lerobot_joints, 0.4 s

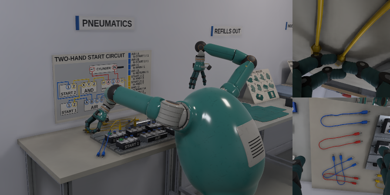R joints 67 128 -12 115 133 -102 -58, 320 -376 1108, 0 0 -100, 0 100 0, 126, tips 0 -75 146, 12 74 147, -12 74 147. L joints 122 33 -109 58 -98 89 -129, 673 214 860, 20 62 -76, -98 7 -19, 0, tips 0 10 129, 12 -15 132, -12 1 127. Torso joints 392. Base. Camera -710 1297 1489, 64 -73 -24, -75 -66 2
{"right_j1.pos": 66.6, "right_j2.pos": 127.9, "right_j3.pos": -12.4, "right_j4.pos": 115.3, "right_j5.pos": 132.9, "right_j6.pos": -102.3, "right_j7.pos": -58.1, "right_grip.pos": 100, "right_thumb_x.pos": 0.0, "right_thumb_y.pos": -74.9, "right_thumb_z.pos": 145.6, "right_index_x.pos": 11.5, "right_index_y.pos": 73.6, "right_index_z.pos": 146.7, "right_middle_x.pos": -11.5, "right_middle_y.pos": 73.6, "right_middle_z.pos": 146.7, "left_j1.pos": 122.3, "left_j2.pos": 33.1, "left_j3.pos": -109.5, "left_j4.pos": 58.2, "left_j5.pos": -98.3, "left_j6.pos": 89.0, "left_j7.pos": -129.4, "left_grip.pos": 0, "left_thumb_x.pos": 0.0, "left_thumb_y.pos": 10.0, "left_thumb_z.pos": 129.0, "left_index_x.pos": 11.5, "left_index_y.pos": -14.6, "left_index_z.pos": 131.9, "left_middle_x.pos": -11.5, "left_middle_y.pos": 0.9, "left_middle_z.pos": 126.9, "t1.pos": 391.8, "forward.pos": 0.0, "left.pos": 0.0, "turn_left.pos": 0.0}

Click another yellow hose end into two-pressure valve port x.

{"right_j1.pos": 65.9, "right_j2.pos": 127.6, "right_j3.pos": -11.8, "right_j4.pos": 115.0, "right_j5.pos": 132.8, "right_j6.pos": -102.4, "right_j7.pos": -58.0, "right_grip.pos": 100, "right_thumb_x.pos": 0.0, "right_thumb_y.pos": -74.9, "right_thumb_z.pos": 145.6, "right_index_x.pos": 11.5, "right_index_y.pos": 73.6, "right_index_z.pos": 146.8, "right_middle_x.pos": -11.5, "right_middle_y.pos": 73.6, "right_middle_z.pos": 146.8, "left_j1.pos": 121.3, "left_j2.pos": 32.1, "left_j3.pos": -109.6, "left_j4.pos": 56.4, "left_j5.pos": -98.4, "left_j6.pos": 88.6, "left_j7.pos": -130.3, "left_grip.pos": 14, "left_thumb_x.pos": 0.0, "left_thumb_y.pos": 17.1, "left_thumb_z.pos": 129.0, "left_index_x.pos": 11.5, "left_index_y.pos": -23.1, "left_index_z.pos": 131.3, "left_middle_x.pos": -11.5, "left_middle_y.pos": -14.3, "left_middle_z.pos": 129.1, "t1.pos": 391.6, "forward.pos": 0.0, "left.pos": 0.0, "turn_left.pos": 0.0}
